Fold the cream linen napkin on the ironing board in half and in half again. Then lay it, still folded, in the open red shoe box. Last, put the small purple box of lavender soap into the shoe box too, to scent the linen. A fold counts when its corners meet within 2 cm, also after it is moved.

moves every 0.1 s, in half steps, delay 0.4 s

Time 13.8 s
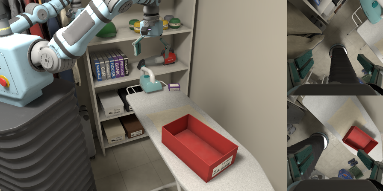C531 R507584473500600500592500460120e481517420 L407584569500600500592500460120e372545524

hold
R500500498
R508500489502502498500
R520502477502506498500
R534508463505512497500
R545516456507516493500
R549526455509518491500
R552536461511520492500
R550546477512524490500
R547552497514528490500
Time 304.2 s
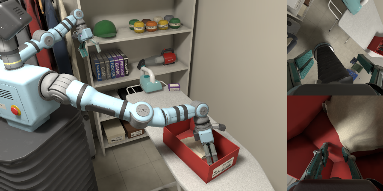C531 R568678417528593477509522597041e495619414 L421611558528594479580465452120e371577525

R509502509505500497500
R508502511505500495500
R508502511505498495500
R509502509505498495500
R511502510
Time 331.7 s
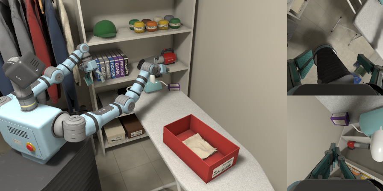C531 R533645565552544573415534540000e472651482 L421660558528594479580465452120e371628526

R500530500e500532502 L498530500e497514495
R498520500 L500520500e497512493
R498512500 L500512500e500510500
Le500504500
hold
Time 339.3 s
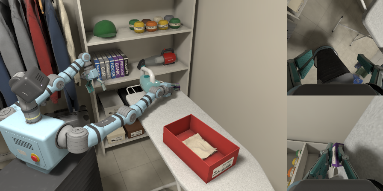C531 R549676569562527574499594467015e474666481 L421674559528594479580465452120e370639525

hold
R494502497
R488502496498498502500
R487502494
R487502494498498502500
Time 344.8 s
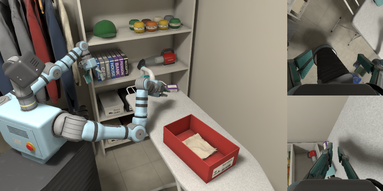C531 R527659522554559560477579443015e485673454 L421656558529594479580465452120e370620524

hold
R505502519505500497503
R514508543507498493500
R523516562512498490500
R528518573514498488500
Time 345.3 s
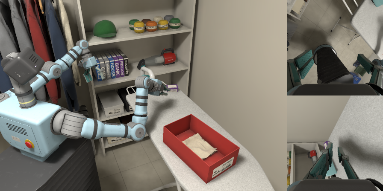C531 R527657522554559560477579443015e485672454 L421654558528594479580465452120e371620525

R529524579516500486500
R530532581517500484500
R529538579517498484500
R527542575516498486500
R526544571516498486500
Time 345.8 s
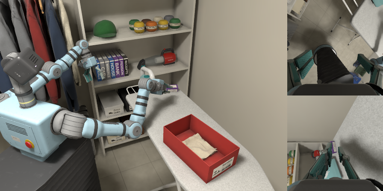C531 R533661536557550565484585450018e481674460 L421654558528594479580465452120e371620525

R521542560514498488500
R517536549512498490500
R513528536507500493500
R505514521505500495500
hold
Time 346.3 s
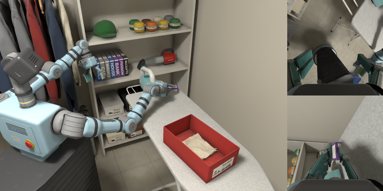C531 R541672557561534572494592461018e473674469 L421654558528594479580465452120e371620525

hold
R500500498
hold
hold
hold
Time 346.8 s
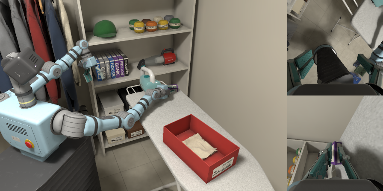C531 R543677564562527573499594466018e471670474 L421654558528594479580465452120e371620525

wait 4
R503502509
R506504515
R504506511
R501506504
R500504500
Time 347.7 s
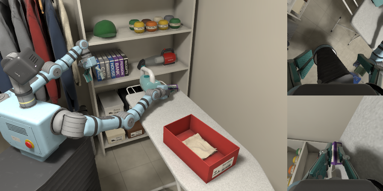C531 R543677564562527573499594466018e471670474 L421654558528594479580465452120e371620525

R498504500
R498504498
R499502496
R497502493
R496502489
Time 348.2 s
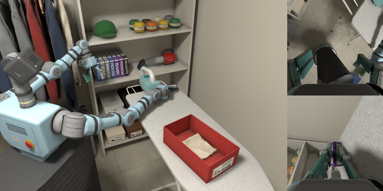C531 R544678566562527573499594466018e471667476 L421654558528594479580465452120e371620525

R494502487
R494502485
R492502485
R492502487
hold
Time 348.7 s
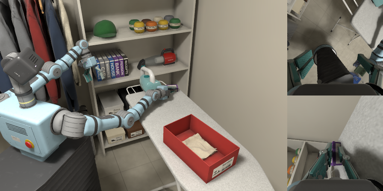C531 R543678564562527573499594466018e471669475 L421654558528593479580465452120e371620525

R498502498
hold
hold
R500502498
R500504498
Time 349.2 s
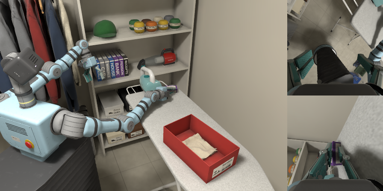C531 R542678561562527573499594466018e471674471 L421654558528594479580465452120e371620525

R499504494
R497504491
R496504489
R494504487
R494504487
R494504485
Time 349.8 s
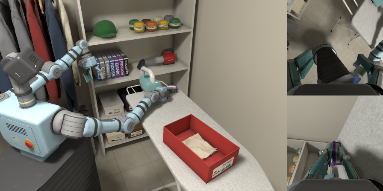C531 R542678561562527574499594467019e471675471 L421654558528593479580465452120e371620525

R494504485
R494504485
R494504487
R494504489
R497504493
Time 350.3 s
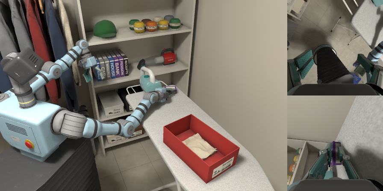C531 R540678557562527574499594467018e471679468 L421654558528593479580465452120e371620525

hold
hold
R499504496
R497504491
R496504489
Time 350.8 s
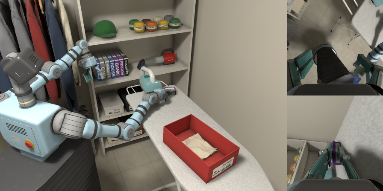C531 R539678555562527574499594467018e471682465 L421654558528593479580465452120e371620525

R492504489
R490504488
R490504488
R488504486
R488502486
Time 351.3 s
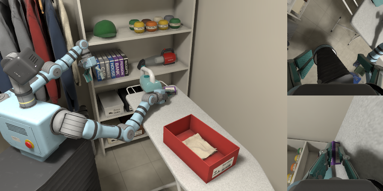C531 R538678553562527573499594467018e471683464 L421654558528594479580465452120e371620525

R488502486
R488500488
R488500486
R488498486
R488500486
